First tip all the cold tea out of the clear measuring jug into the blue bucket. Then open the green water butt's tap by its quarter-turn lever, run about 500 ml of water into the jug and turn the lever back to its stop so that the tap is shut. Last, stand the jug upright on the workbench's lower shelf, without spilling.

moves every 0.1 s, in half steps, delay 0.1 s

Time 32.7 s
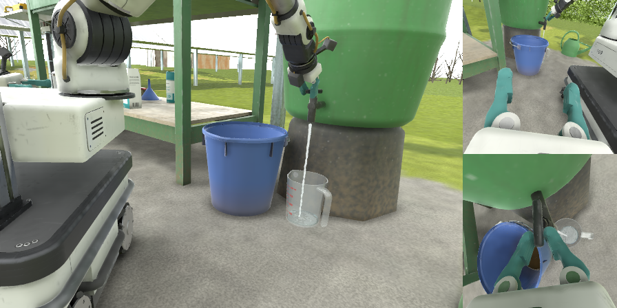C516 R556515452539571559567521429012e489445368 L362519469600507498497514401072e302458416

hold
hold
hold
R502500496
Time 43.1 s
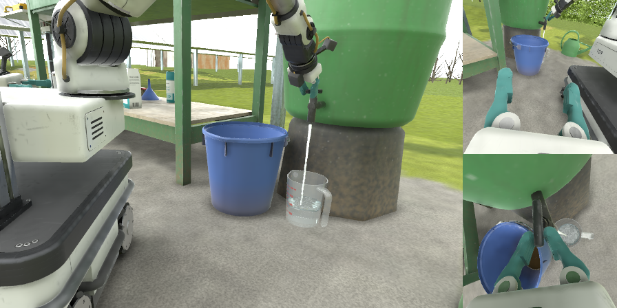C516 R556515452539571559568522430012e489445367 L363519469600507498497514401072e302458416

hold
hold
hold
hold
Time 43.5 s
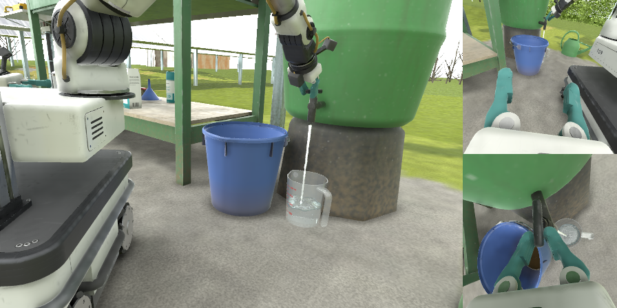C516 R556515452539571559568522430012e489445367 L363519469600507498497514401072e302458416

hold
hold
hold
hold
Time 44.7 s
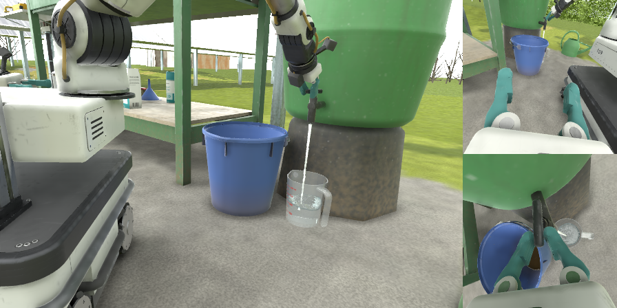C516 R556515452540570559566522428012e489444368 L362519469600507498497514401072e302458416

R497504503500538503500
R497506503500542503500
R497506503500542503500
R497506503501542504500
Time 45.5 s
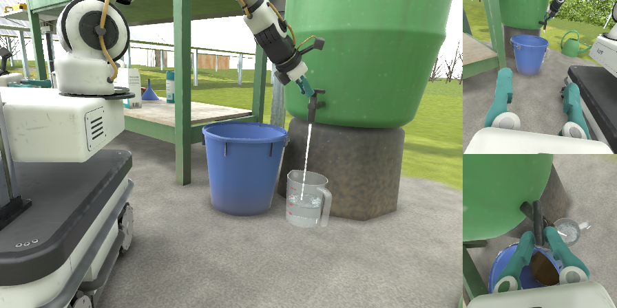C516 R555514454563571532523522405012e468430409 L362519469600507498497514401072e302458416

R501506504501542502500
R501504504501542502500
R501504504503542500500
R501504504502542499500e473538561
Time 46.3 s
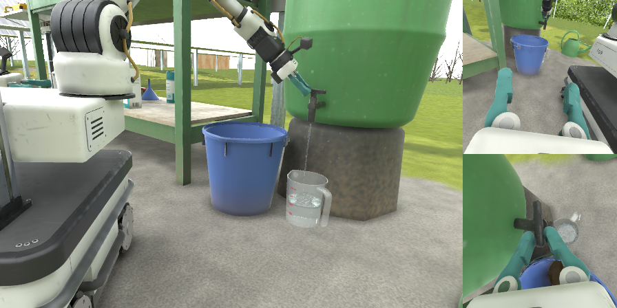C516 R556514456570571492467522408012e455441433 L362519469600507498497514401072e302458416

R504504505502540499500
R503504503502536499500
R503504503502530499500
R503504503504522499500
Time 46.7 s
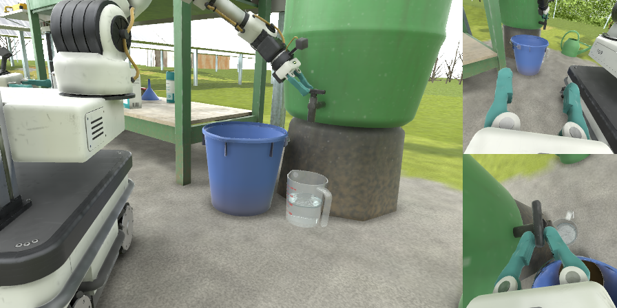C516 R556514457566571473444521420013e457448439 L362519469600507498497514401072e302458416

R503504503504516499500
hold
hold
hold
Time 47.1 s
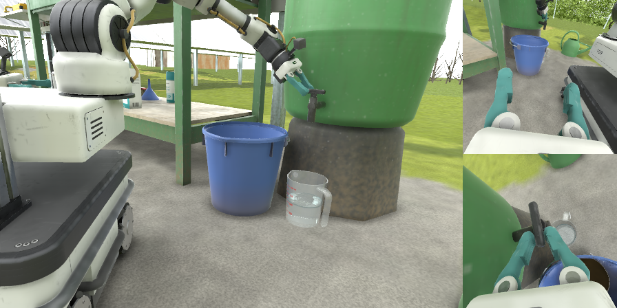C516 R556514457563570467437521426013e458451441 L362519469600507498497514401072e302458416

R500500500500500500500
hold
hold
hold
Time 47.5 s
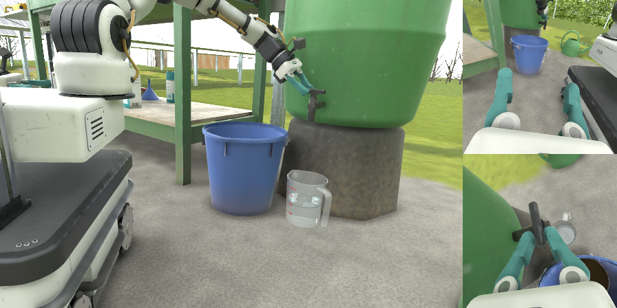C516 R556514457563570467437521425013e458451441 L362519469600507498497514401072e302458416

R500498500500500500500
hold
hold
hold
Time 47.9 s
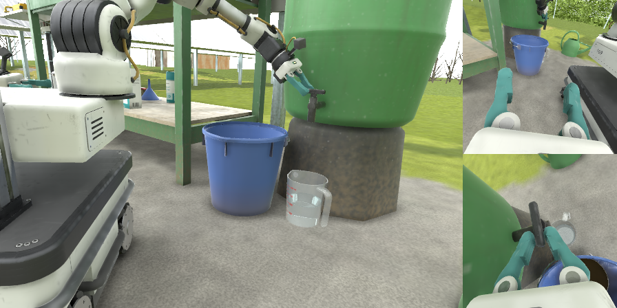C516 R556514457563570466437520425013e458451441 L363519469600507498497514401072e302458416

R500498500502500499517
hold
hold
hold
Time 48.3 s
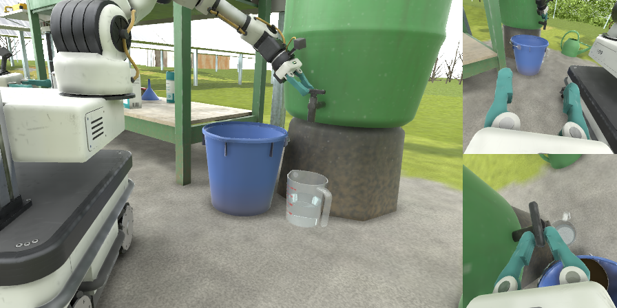C516 R556514457563570467437521425013e458450441 L362519469600507498497514401072e302458416

hold
hold
R499496498500502500500
R490482504503504500500
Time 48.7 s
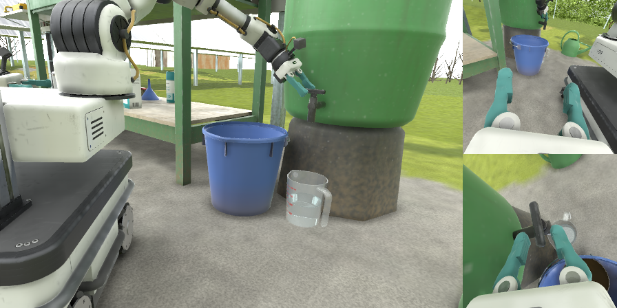C516 R556514457563570467437521425030e458450441 L362519469600507498497514401072e302458416

R483466507504504499500
R475458508
R473464503501496502500
R468484485498486501500
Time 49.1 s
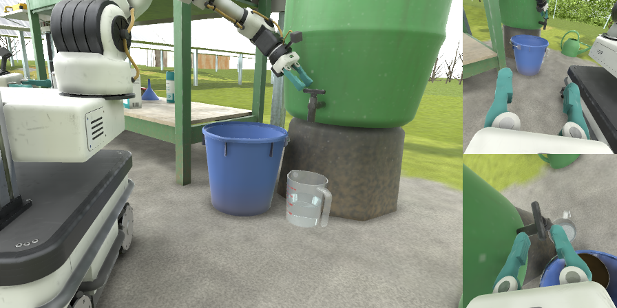C516 R553509458563570467436523427030e455448440 L362519469600507498497514401072e302458416

R462508466498474501500
R462544451498462501500
R468572440498454504500
R484596439498448504500
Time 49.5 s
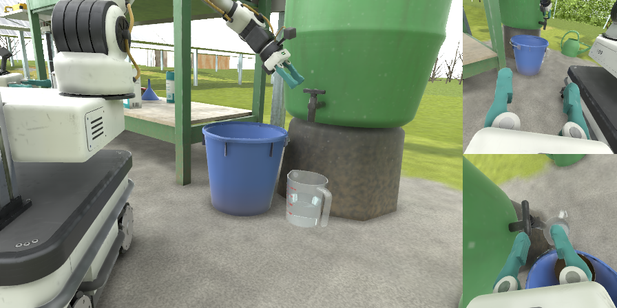C516 R547510453567571477448522417030e448440434 L362519469600507498497514401072e302458416

R501606443501446504500
R516612449501446502500
R527612452503446500500
R535612455503446497500e592572526
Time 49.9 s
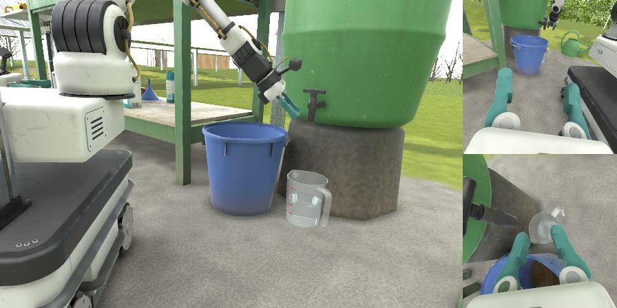C516 R546531442569572501480521404030e453441435 L362519469600507498497514401072e302458416

R540612457506446498500e607592518
R541608459506446498500e609604505
R538602461506448498500e604608491
R535588467507456496500
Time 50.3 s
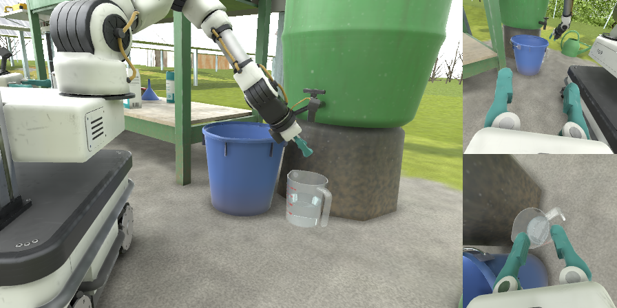C516 R554553434565571528516523404030e471457439 L362519469600507498497514401072e302458416

R530572474509464498500
R523552480506474498500
R517536485504482499500
R509518492502490499500
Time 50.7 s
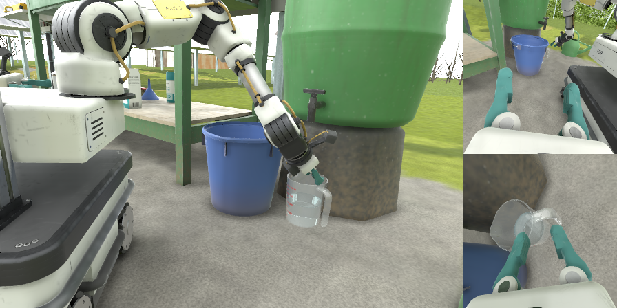C516 R559568429556569546540526412030e486474435 L363519469600508498497514401072e302458416

hold
hold
hold
hold
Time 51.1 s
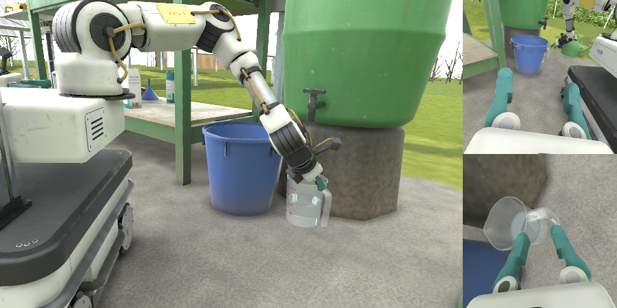C516 R560570428554568549544527414030e488478433 L363519469600507498497514401072e302458416

hold
R501496502
hold
hold
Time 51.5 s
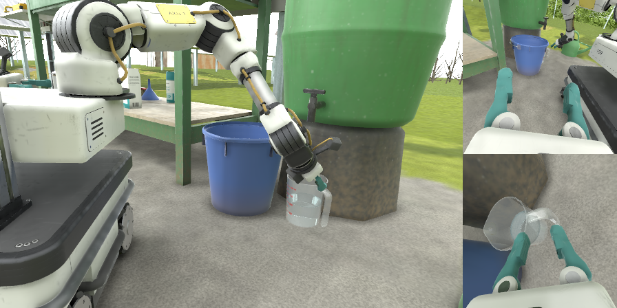C516 R560570428554568549544527414030e488478433 L363519469600507498497514401072e302458416

hold
R503520500
R507542502500502500500
R511562504
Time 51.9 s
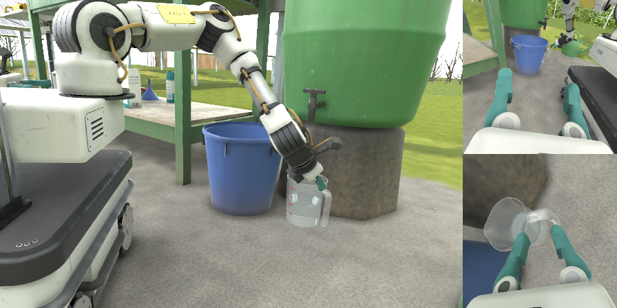C516 R561571428555568549544527414030e489479433 L362519469600507498497514401072e302458416

R517566504500504500500
R522562507
R528552510
R535544512
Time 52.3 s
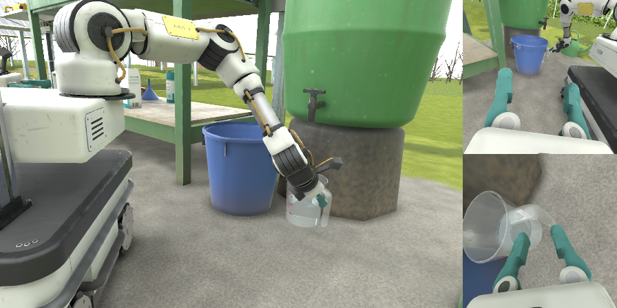C516 R564584429555568548543527414030e491489431 L363519469600507498497514401072e302458416

R536540514
R532532512
R526526509
R515514505
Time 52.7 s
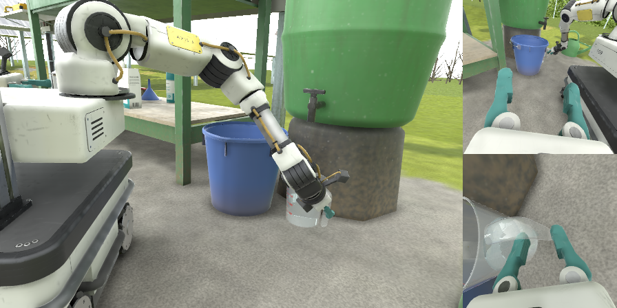C516 R571593432555568548542527414030e494498426 L363519469600507498497514401072e302458416

hold
R501496502
R500496500500500500470
hold
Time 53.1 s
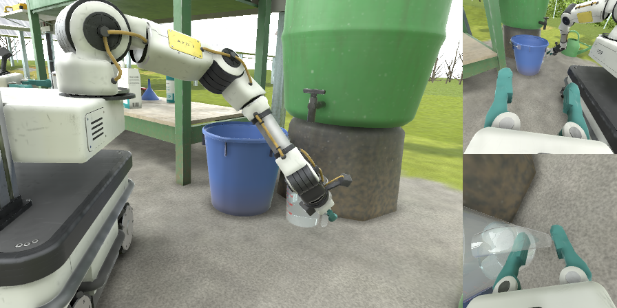C516 R573595433555568548542527413030e494501425 L363519469600507498497514401072e302458416

R500498500
hold
hold
hold
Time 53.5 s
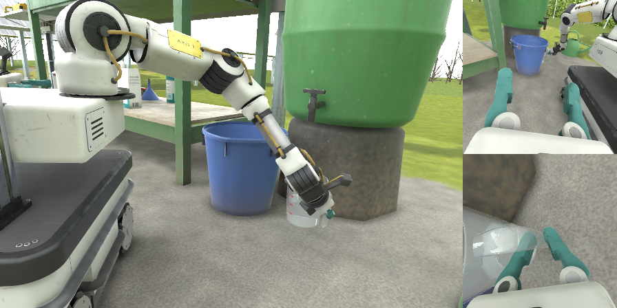C516 R573595433555568548542527413011e494501425 L363519469600507498497514401072e302458416

hold
hold
R500474500
R500452497503500500500
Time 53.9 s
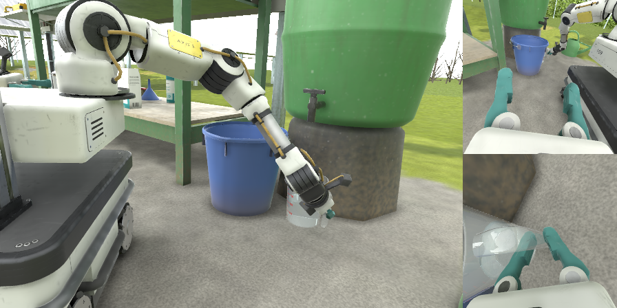C516 R573595433555568548543526413010e494501425 L363519469600507498497514401072e302458416

R499432493506496500500
R494430478506488500500e507446496
R485422449504476502500
R475416426504466502500
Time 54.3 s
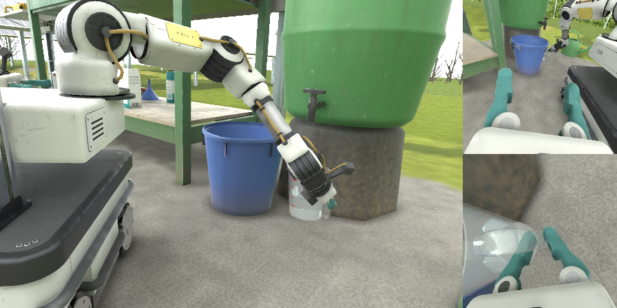C516 R572585431554569549545526415010e494493427 L363519469600507498497514401072e302458416

R455418422504458502500
R439420437504450499500
R419424462504448502500
R405428485504448502500
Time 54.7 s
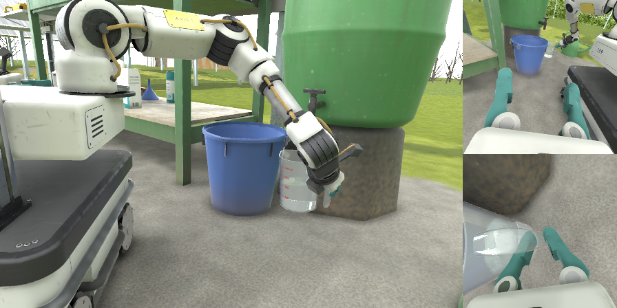C516 R564570417538569562567525430010e497484423 L363519469600507498497514401072e302458416

R389432507504448502500
R381436519504448502500
R376440535504448505500
R375440543504452505500
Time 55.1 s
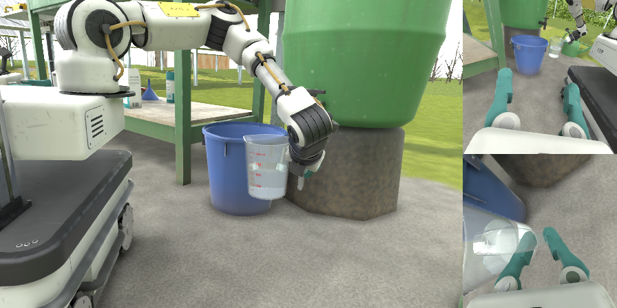C516 R544558416516569571587524457010e493476428 L363519469600507498497514401072e302458416

R378446552504458505500
R379448559504462505500
R382456569502464506500 L499498498
R383458573502466506500
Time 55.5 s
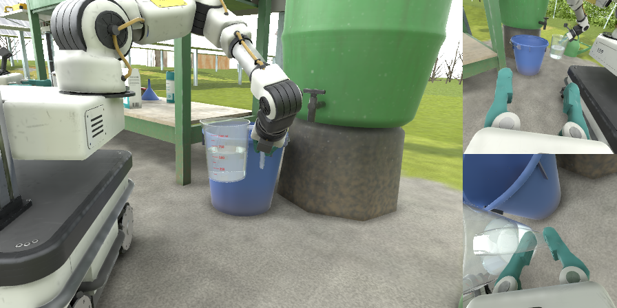C516 R520548426494569572596524484010e480467438 L363519469600507498497514401072e302458416

R387462578502470506500
R390462581504472505500
R393464584502476506500
R395466587502478506500
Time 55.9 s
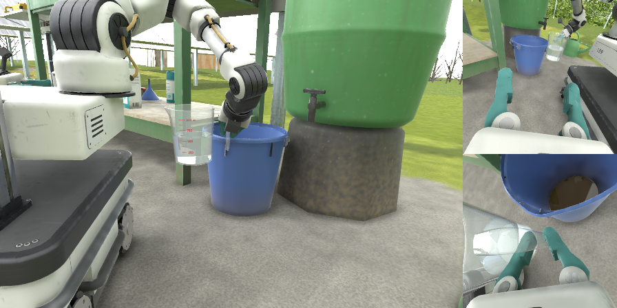C516 R497541441480569570597524504010e460457445 L362519469600507498497514401072e302458416

R398468590502480506500
R398468590502484506500
R398468593501488507500
R399468591
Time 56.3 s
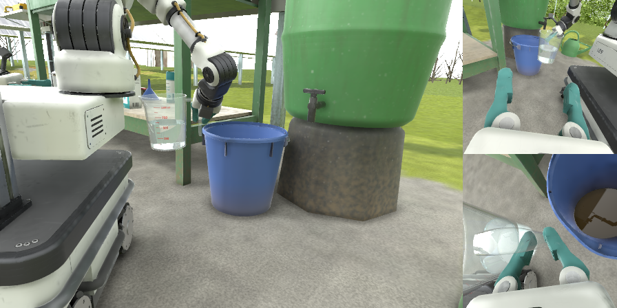C516 R477536458471569567596524517010e437447442 L362519469600507498497514401072e302458416

R402470594500502506500
R402470594501510504500
R402470594502518506500
R402472594501526507500
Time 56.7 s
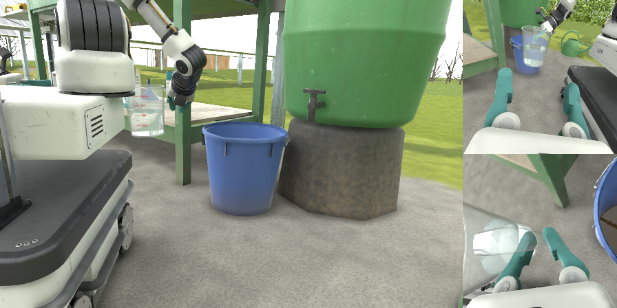C516 R458531477472569567596524515010e419439431 L362519469600507498497514401072e302458416

R405474595501536507500
R411474592502546506500
R418476588504550507500
R424478589504552507500
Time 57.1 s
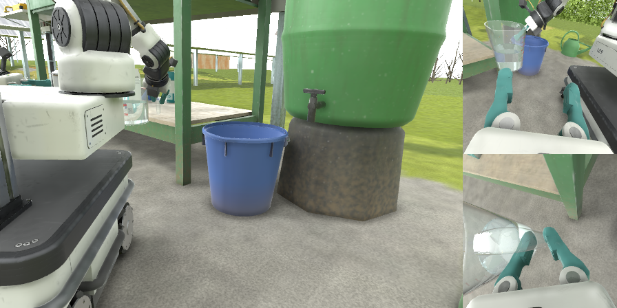C516 R440528495489569571597524493011e408435419 L362519469600507498497514401072e302458416

R433478591504552507500
R446478596505552506500
R466480610505552506500
R488482620505550506500
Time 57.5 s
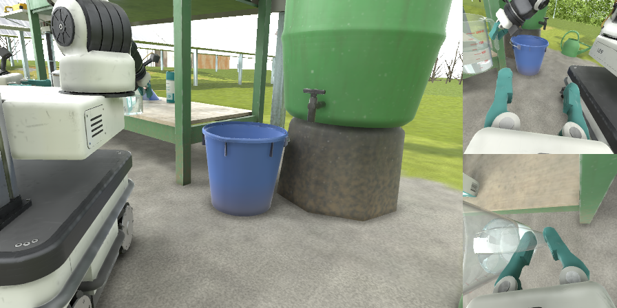C516 R426525513514569571588524459011e403439418 L362519469600507498497514401072e302458416

R515482626507548505500
R533486623507544505500
R540496609507536505500
R535506592508528506500
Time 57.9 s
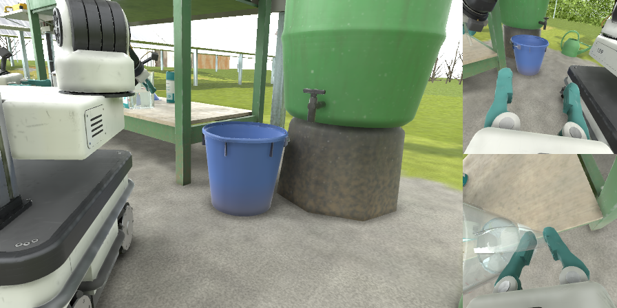C516 R427524537538569562570523432011e410449436 L362519469600507498497514401072e302458416

R523516562508518503500
R513520536508510503500
R505514517
hold
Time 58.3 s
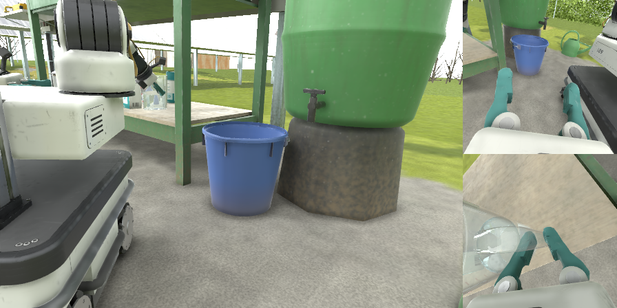C516 R433528550546569556558525423010e416465447 L362519469600507498497514401072e302457416

hold
hold
R500494500505502503500
hold
